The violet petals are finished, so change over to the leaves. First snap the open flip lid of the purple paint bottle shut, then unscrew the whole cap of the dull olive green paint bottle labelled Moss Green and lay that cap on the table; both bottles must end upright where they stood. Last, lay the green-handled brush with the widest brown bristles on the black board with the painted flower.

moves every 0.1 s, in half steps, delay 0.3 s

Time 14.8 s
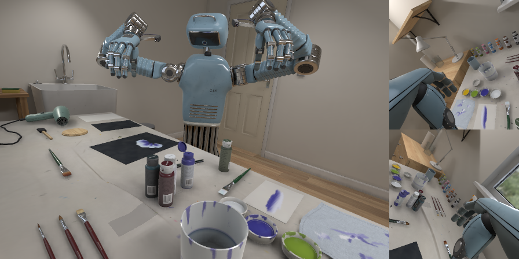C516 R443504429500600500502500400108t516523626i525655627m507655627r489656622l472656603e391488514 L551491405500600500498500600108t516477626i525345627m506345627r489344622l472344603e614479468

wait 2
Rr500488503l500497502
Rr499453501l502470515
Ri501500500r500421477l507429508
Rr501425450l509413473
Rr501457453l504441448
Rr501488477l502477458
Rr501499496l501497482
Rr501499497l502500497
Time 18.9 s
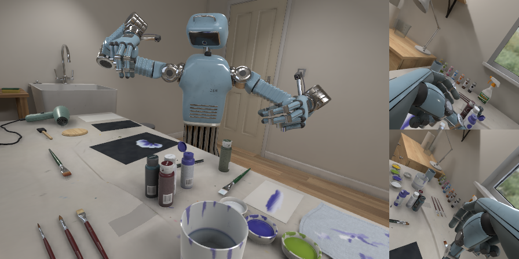C516 R443504429500600500502500400065t516548628i526629627m506630627r491562567l479561559e391488514 L553525391408534518519500598060t516451628i526374627m506374627r491437570l479440562e625531489

R494504489504496493500e500516488
R493504482504496491500e499522484
R495506476504494489500e500524482
R496510471507492485500e501526476
R499512465507490483500e503530466
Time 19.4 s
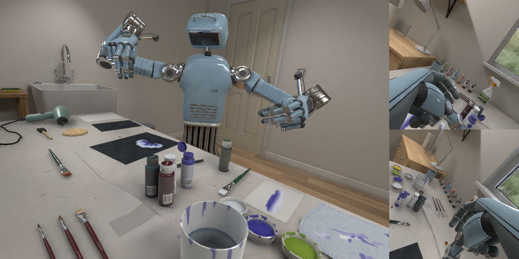C516 R443505427504600502504502400072t516545628i526633627m506633627r491563571l480560563e391491513 L553525392408534518519500598062t516450628i526372627m507372627r491437572l479440563e625531489

R506514458506486483500e506538458
R514518452506482483500e509536453
R523518447506480483500e515528446
R534518444506478483500e521526437
R547518440503476484500e526520432
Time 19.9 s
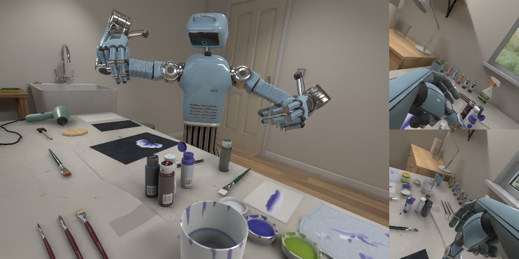C516 R444508418518598510515507401072t516545628i526633627m506633627r491563572l480560563e392499503 L553525391408534518519500598062t516450628i526372627m507372627r491437572l479440563e625531489

R557518438502474488500e531512429
R568514438502472490500e537502426
R577510440499470494500e544492425
R581506443498470498500e550482426
R582500447496472501500e553472429
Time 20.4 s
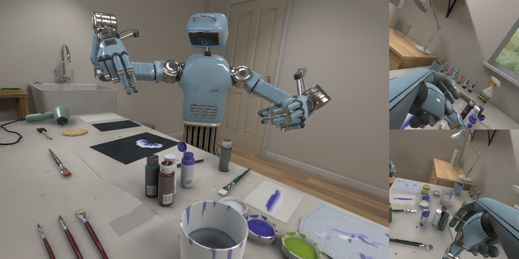C516 R456513402527594521539509408072t516545628i526633627m506633627r491563572l480560563e400503483 L553525391408534518519500598062t516450628i526372627m507372627r491437572l479440563e626531489

R584496450495474505500e555462438
R579490455492476509500e559454442
R571484459489480512500e559450449
R562480464487482514500e555448462
R554476466487484514500e556446466
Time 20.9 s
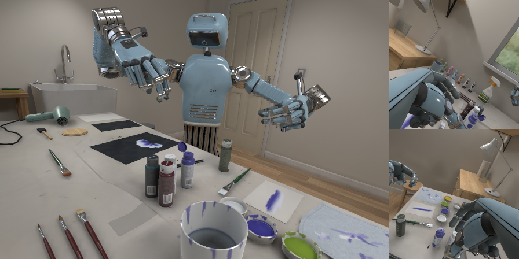C516 R479514387519594527563509423072t516545628i526633627m506633627r491563572l480560563e416494463 L553525391408534518519500598062t516450628i526372627m507372627r491437572l479440563e626531489

R543472468487486516500e554446474
R534470472485490515500e544450484
R527470477485492513500e539454488
R520470482487494512500e534458493
R515474487490496510500e525466497
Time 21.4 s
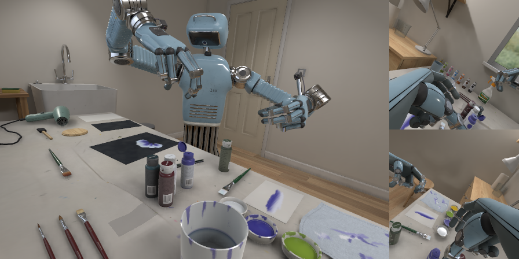C516 R493508377502598518574511433072t516545628i526633627m506633627r491563572l480560563e432480455 L553525391408534518519500598062t516450628i526372627m507372627r491437572l479440563e625531489

R510480492492496509500e519478498
R503486495495498505500e510490500
R500492498e504494503
hold
hold
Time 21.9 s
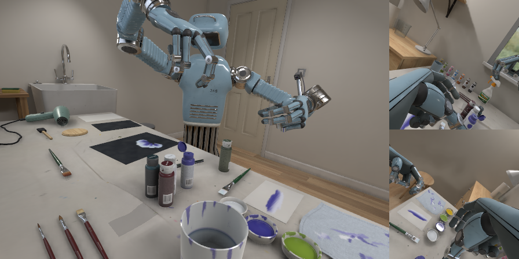C516 R497501373491599509576512436072t516545628i526633627m506633627r491563572l480560563e439472454 L553524391408534518519500598062t516450628i526372627m507372627r491437572l479440563e625531489

hold
R500502500 L500500502
R500512498e498530489 L500512500e496516497
R500528498e496562481 L500528498e493542494
R501546496e492580478 L498544498502500500500e491562492
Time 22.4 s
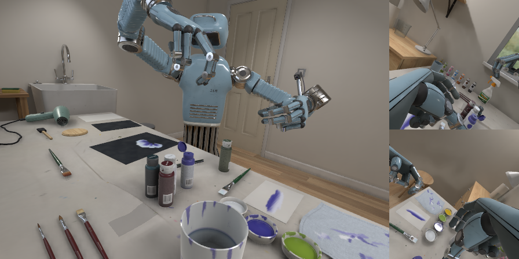C516 R497501372491599508576512436072t516545628i526633627m506633627r491563572l480560563e439472454 L553525392408534518519500598062t516450628i526372627m507372627r491437572l479440563e626531489

R500554498e492584478 L498550498e491568494
R500550502e494576480 L500548500e493562494
R498542502502500500500e495564483 L500542502e497554495
R500538500e497558483 L500538502e501550494
R500540500e495562483 L500538500e501552494
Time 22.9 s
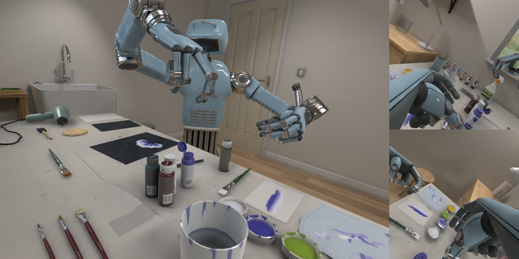C516 R497513371491599508576512436072t516545628i526633627m506633627r491563572l480560563e437492448 L553537391408534518519499598062t516450628i526372627m507372627r491437572l479440563e623546488

R500540502e495564483 L500540500e499552494
R500536502e497562483 L500538502e499550494
R502534502e497560483 L500534502e501548494
R501532504500498500500e500560482 L500532502e501548494
R499522504e502556480 L500522502e504544493
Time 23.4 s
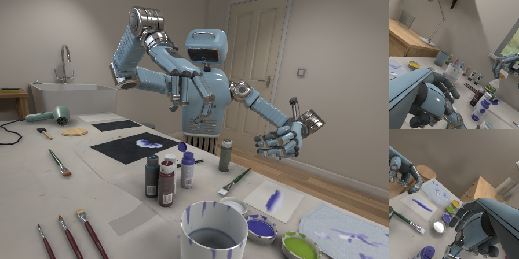C516 R497524371491599509575513436072t516545628i526633627m506633627r491563572l480560563e435509444 L553548391408534518519499598062t516450628i526372627m507372627r491437572l479440563e624561487

R499506504498500500500e506540483 L499508504498500500500e502532492
R501496504e506518491 L499498504
hold
hold
hold
